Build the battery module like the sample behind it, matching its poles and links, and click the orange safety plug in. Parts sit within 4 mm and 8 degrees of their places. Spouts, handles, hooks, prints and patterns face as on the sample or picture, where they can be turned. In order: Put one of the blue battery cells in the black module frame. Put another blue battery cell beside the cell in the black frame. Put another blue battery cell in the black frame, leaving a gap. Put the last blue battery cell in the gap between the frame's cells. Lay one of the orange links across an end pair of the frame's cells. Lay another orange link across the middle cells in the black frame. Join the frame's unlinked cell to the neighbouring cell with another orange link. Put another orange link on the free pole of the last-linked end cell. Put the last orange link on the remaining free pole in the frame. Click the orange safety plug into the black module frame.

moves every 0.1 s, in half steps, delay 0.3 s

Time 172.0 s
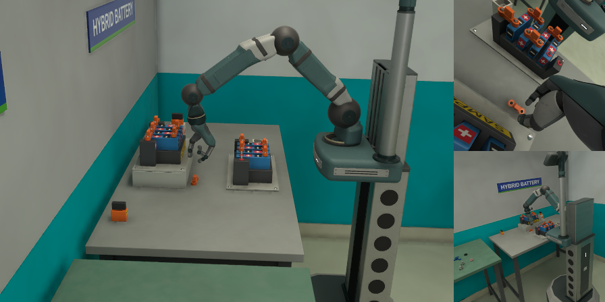C520 R473675707456589509589545491012t515528624i516566625m506543574e547571711

R500536500
R500552500
R500558500
R502552501499502502500
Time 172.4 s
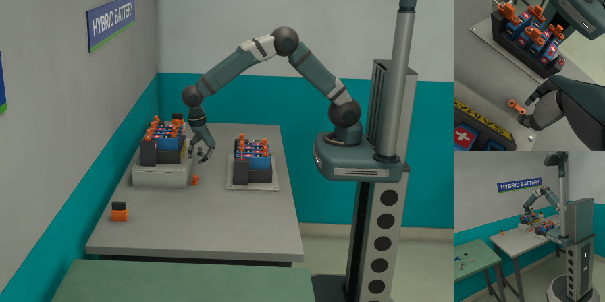C520 R473678707456589510589545491012t515528624i516566625m506543574e546571711

R500542500
R500532500
R500524500500500500500t500504500i500495500
R502516501
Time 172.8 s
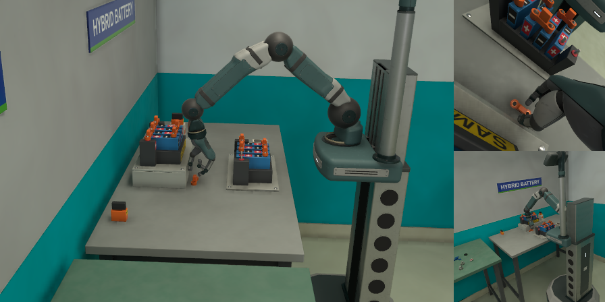C520 R473689707455589510588546491012t515528624i516566625m506543574e542576711

R499510502i500495500
Rt500503500i500495500
R500502500t500501500i500498499
Rt501505499i501495498m500500499
